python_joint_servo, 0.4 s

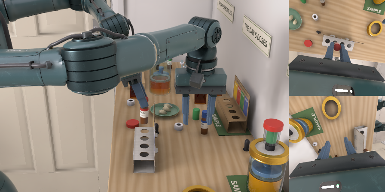R joints 98 30 -99 67 -81 88 -40, 579 -201 170, 0 1 -100, -97 23 0, 44. L joints 98 9 -98 93 79 -76 73, 482 -53 160, 33 -8 -94, -23 -97 0, 20. Torso joints 455. Base. Camera 283 -936 589, 20 89 -42, 97 -22 0
right.servo_j([1.710, 0.520, -1.726, 1.172, -1.420, 1.535, -0.696])
right.gripper.move(0.044)
left.servo_j([1.714, 0.156, -1.716, 1.622, 1.372, -1.325, 1.279])
left.gripper.move(0.020)
torso.move(0.455)
base.move(0.000, 0.000, 0.000)

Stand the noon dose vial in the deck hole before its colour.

right.servo_j([1.711, 0.519, -1.726, 1.171, -1.419, 1.537, -0.696])
left.servo_j([1.667, 0.151, -1.763, 1.620, 1.320, -1.273, 1.301])
left.gripper.move(0.015)
torso.move(0.453)
